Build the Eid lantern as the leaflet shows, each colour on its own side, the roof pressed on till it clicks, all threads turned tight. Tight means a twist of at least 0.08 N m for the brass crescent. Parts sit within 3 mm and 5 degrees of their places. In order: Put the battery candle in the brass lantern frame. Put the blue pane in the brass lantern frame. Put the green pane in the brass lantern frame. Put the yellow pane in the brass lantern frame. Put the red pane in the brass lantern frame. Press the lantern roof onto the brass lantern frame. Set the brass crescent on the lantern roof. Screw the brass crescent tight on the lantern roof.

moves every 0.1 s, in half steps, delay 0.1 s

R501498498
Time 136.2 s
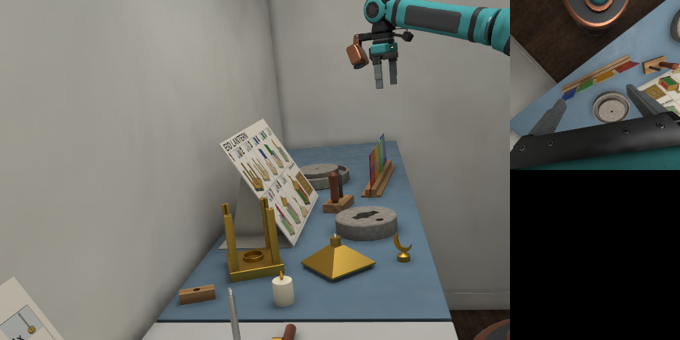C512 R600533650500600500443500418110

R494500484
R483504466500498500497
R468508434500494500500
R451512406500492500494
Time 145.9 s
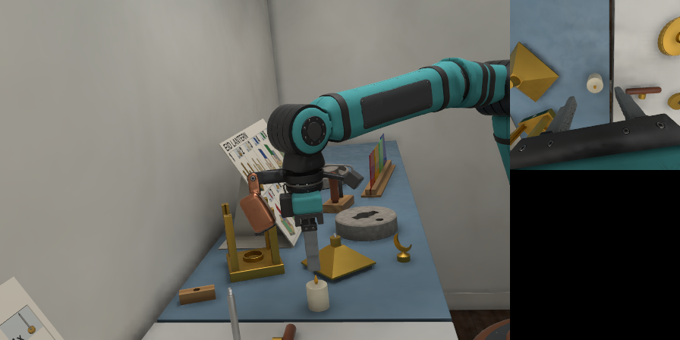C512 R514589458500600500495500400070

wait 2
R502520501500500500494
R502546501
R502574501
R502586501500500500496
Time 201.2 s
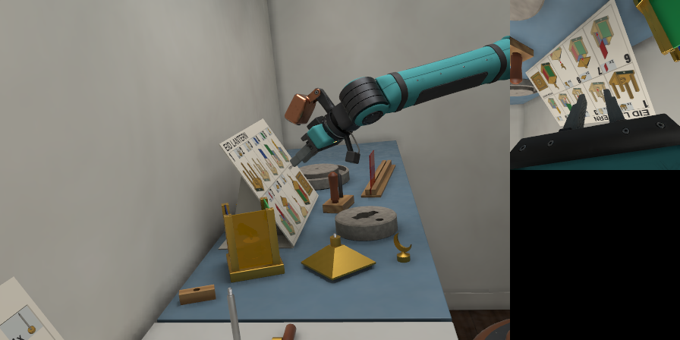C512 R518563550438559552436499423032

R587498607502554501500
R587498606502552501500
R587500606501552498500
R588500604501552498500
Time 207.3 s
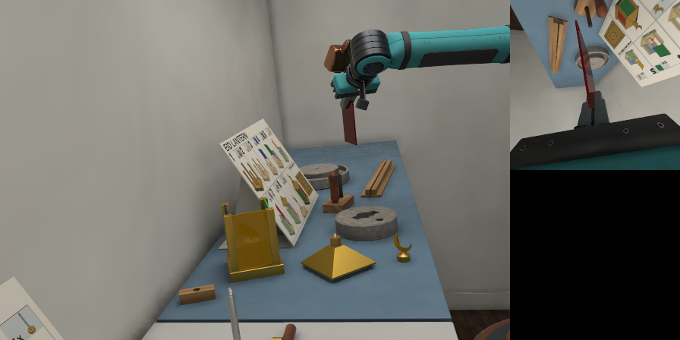C512 R556538595483558580402501479002

R429490381498446501500
R429490381500446500500
R430490379500446500500
R429490381500444500500
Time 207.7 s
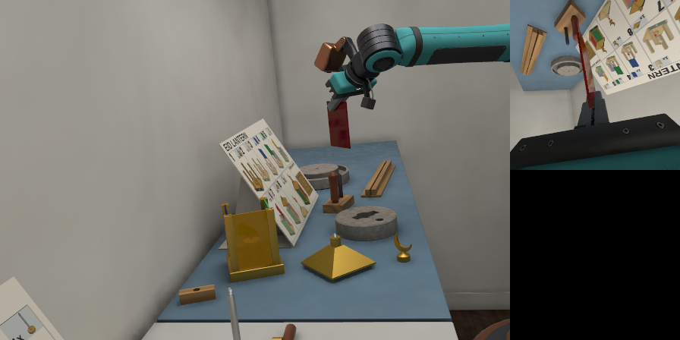C512 R544536574458558570414500449002

R427490380498444501500
R424492385498444501500
R419496388498444501500
R410500396499446502500
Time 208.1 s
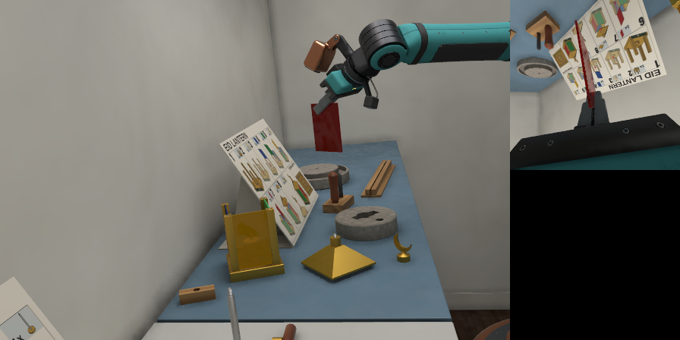C512 R532535556440558555433501426002

R404504402499446502500
R395508410499446502500
R389514417498444501500
R381518425498444501500
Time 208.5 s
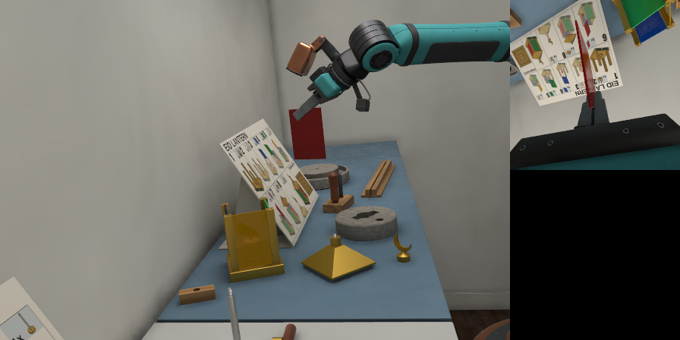C512 R517535540427558536457501410002

R375520431498444501500
R369524436499446502500
R370524440499446502500
R381530445499450502500
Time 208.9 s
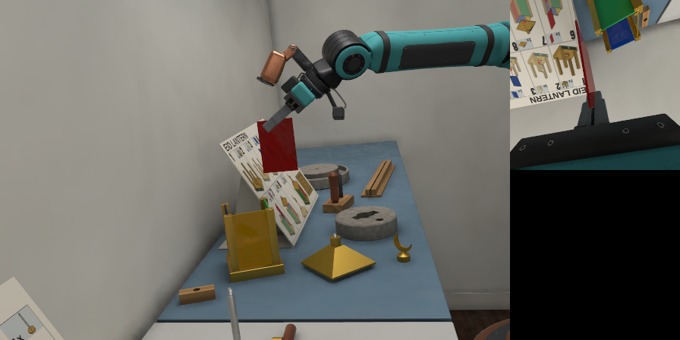C512 R498539529420559512485500401002

R397534454499456502500
R428540468499470502500
R459542484499482502500
R483532493
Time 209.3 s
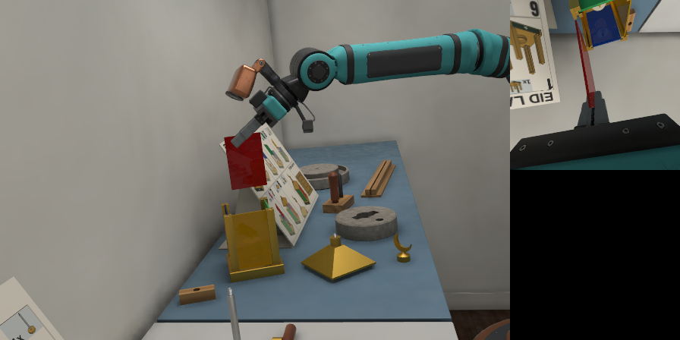C512 R481544521420559493509501400002

hold
hold
hold
hold
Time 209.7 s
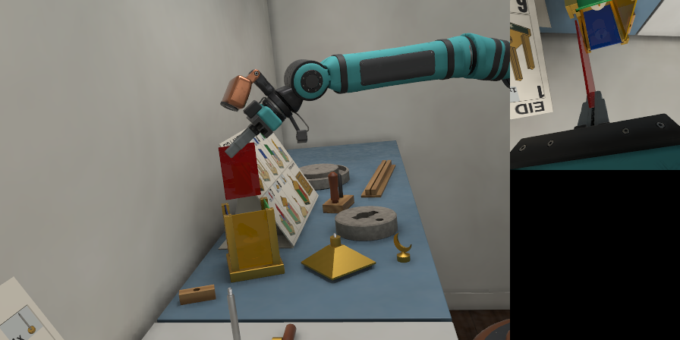C512 R478548520419558490513500401002

hold
R504500501
R504504501
R504508501
R504510499
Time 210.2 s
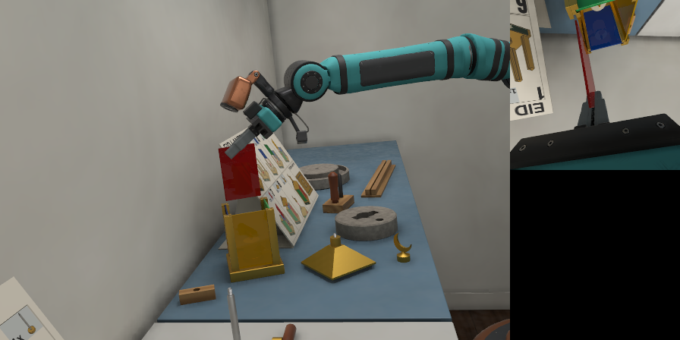C512 R478549520420559490513500401002

R504512499
R504508499
hold
hold
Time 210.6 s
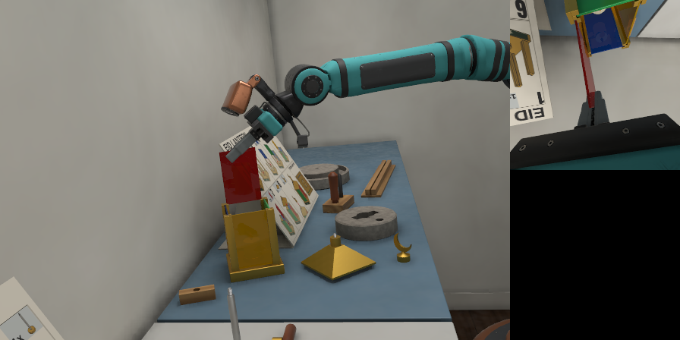C512 R478551520420558490513500401002

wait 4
R504496501
hold
hold
R504518501
R504544501
R504574501
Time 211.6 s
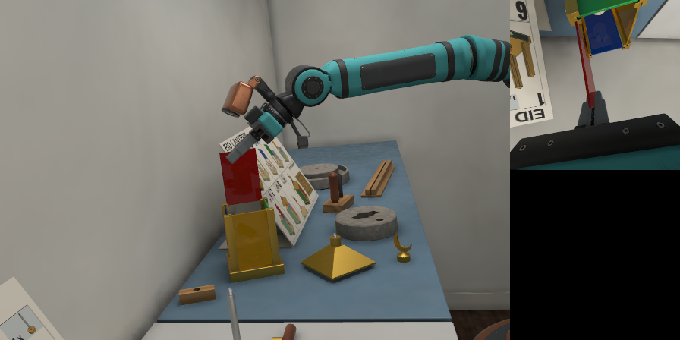C512 R479552520420558490513500401002

R502594501
R504604501
R504604501
R504588501
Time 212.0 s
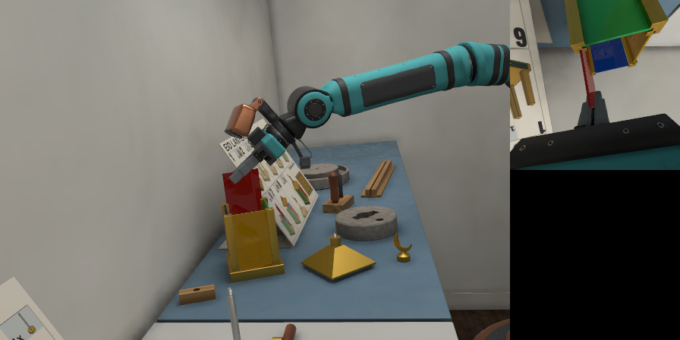C512 R478565520419558490513500401002

R504568501
R502548501
R502532499
hold
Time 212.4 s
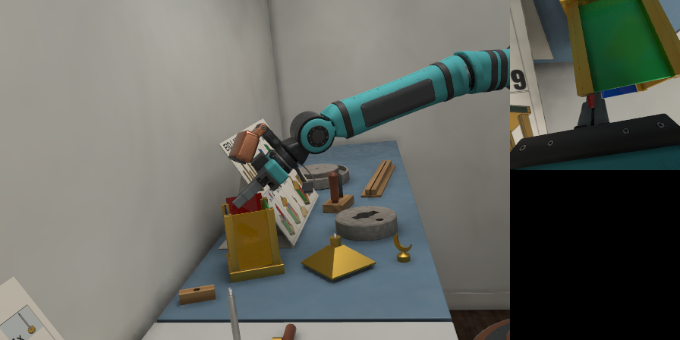C512 R478578520419558490513500401002

R504506499
R504500501
hold
hold
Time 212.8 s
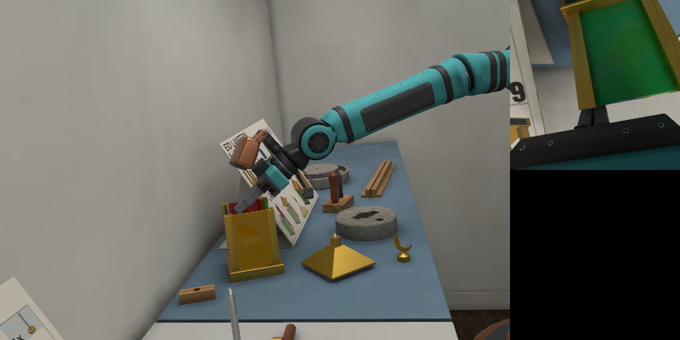C512 R479580520420558490513500401002

R502496501500500500524
hold
hold
hold
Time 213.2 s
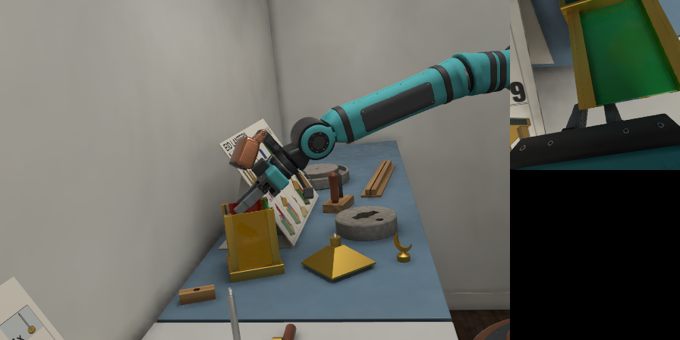C512 R478580520420559490513500401026

hold
hold
R504474501
R506448500
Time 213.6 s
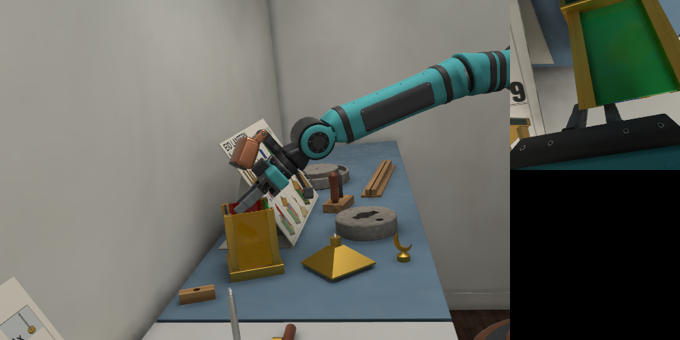C512 R478580520420559490513500401026

R518414495500498500500
R538398491500494500506
R575414481499488502500
R611446473499482502505
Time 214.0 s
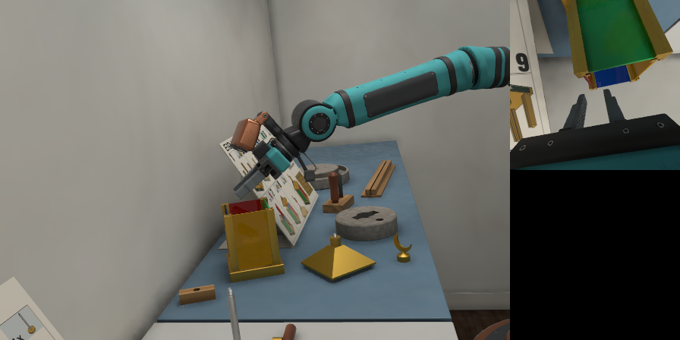C512 R480571519420559489514500401032

R636478464498478501500
R645494462498476501504
R648500461499476502500
R649502461499476502505
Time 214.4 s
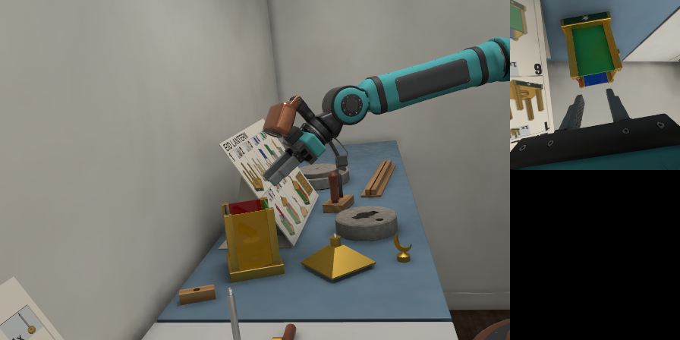C512 R501564514421558479525500403041

R652504460499476502500
R650510459498476501503
R637532462498476501500
R620560463500478500500
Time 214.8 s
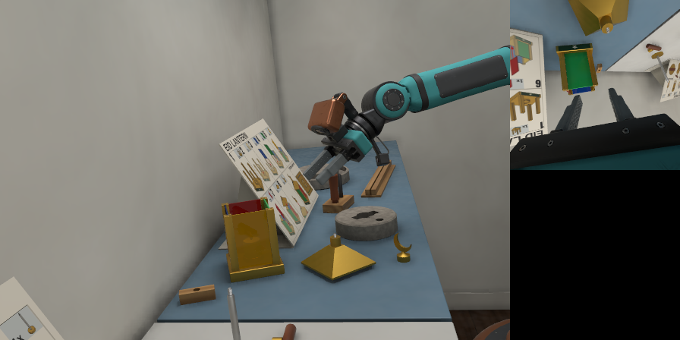C512 R525565507423556469537500407049

R584584471500484500500
R550596480
R520588487
R507568492
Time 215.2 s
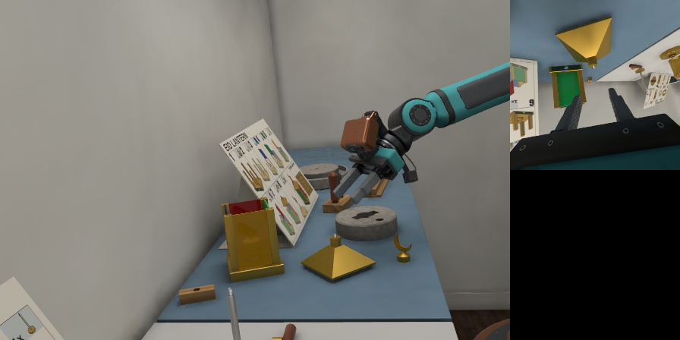C512 R537578503426556463545500411049

R501542496500498500500
hold
hold
hold
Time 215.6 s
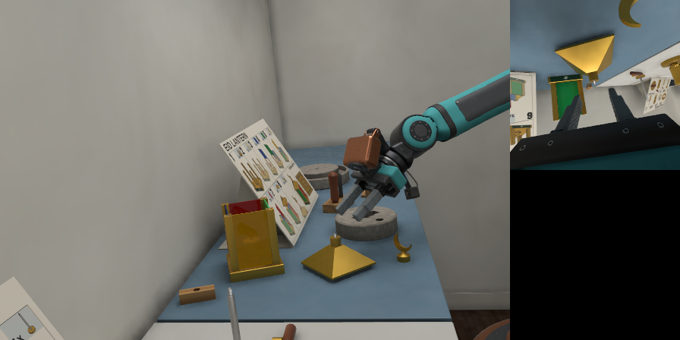C512 R537585502426556462546500411049

hold
R488510492500500500497
R474524484500500500491
R456542474
R448552472
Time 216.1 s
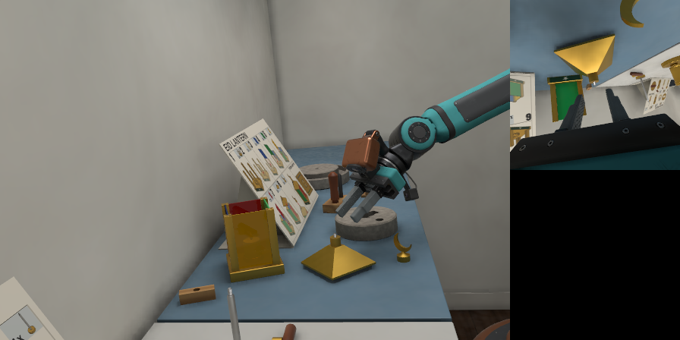C512 R536587502426556462546500411040

R456550474
R468542482
R484526489
hold
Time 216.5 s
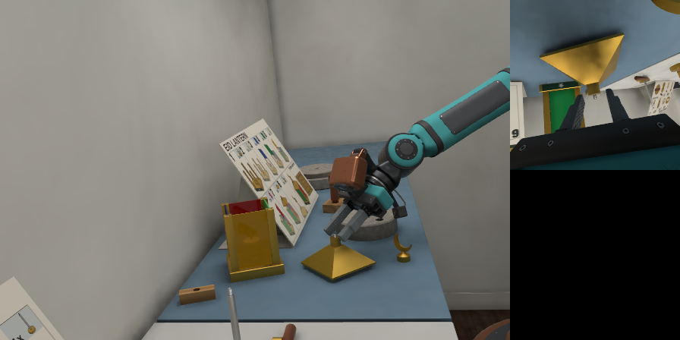C512 R528595498426556462546500411040

hold
R502498501500500500460
hold
hold
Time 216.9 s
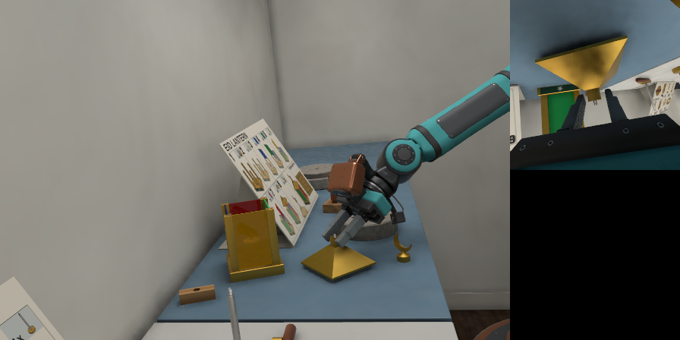C512 R527597497426556462546500411025

hold
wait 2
R502472499
R502444499
R502402499
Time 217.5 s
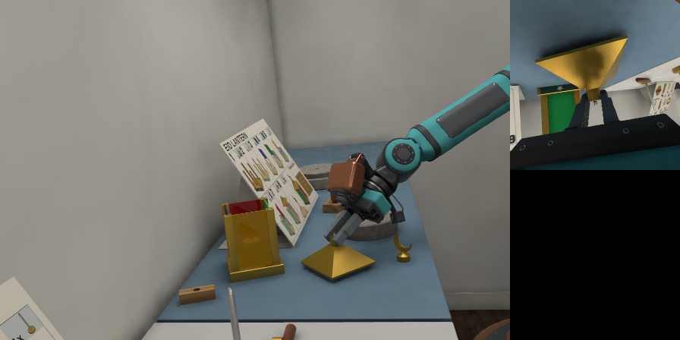C512 R527595497426556462546500411021

R504372501
R504350501
R499344504
R483346507499506502500
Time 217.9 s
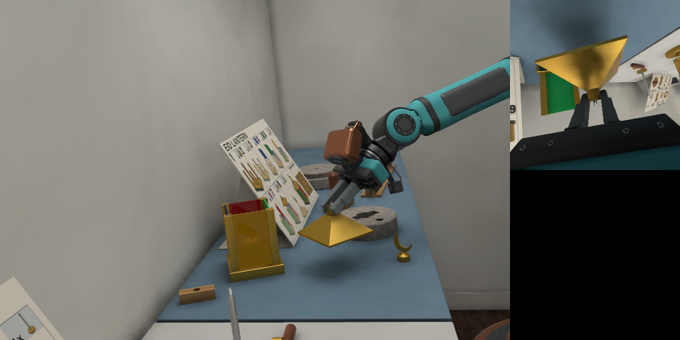C512 R527576497427556462546500411021

R460356515499512502500
R425386528499524502500
R394418539500532500500
R371456549500540500500
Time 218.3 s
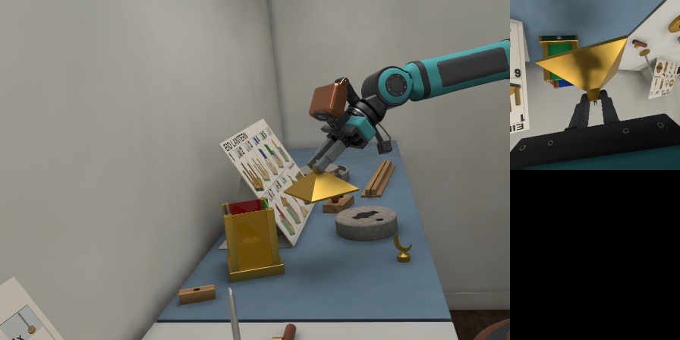C512 R522557499425556466541500409021

R361478554499542502500
R366498550499540502500
R379510541501534502500
R408520527501524502500
